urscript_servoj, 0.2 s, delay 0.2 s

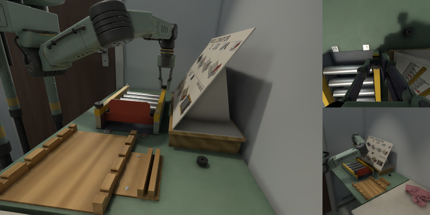R joints 26 110 -84 101 -70 92 -13, 662 226 89, 0 0 -100, 100 -1 0, 25. Torso joints 572. Base. Camera 734 -555 268, -9 93 -36, 99 13 7
servoj([0.4514, 1.9157, -1.4657, 1.7630, -1.2176, 1.6028, -0.2201])
rq_move(202)
set_torso([0.572])
set_base([0.000, 0.000, 0.0000])

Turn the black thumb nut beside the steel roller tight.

servoj([0.4537, 1.9147, -1.4623, 1.7687, -1.2182, 1.6051, 0.6830])
rq_move(214)
set_base([0.000, 0.000, -0.0001])
